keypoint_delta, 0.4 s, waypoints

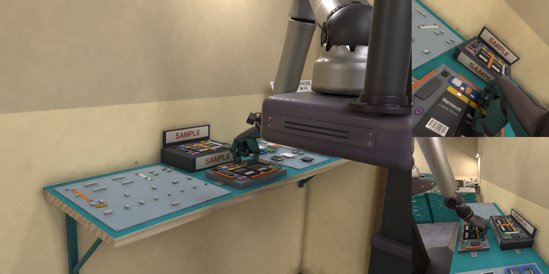R 132 334 1142, -1 100 0, -70 0 71, 14, tips 17 26 107, 17 68 108, 6 44 73, -10 40 63, -21 38 57. Base. Camera 355, 1 21 98, 100 -3 0

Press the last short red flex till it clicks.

R500488500503499497496499504t500500500i500500500m500500501r500500503l500500502 B500500500
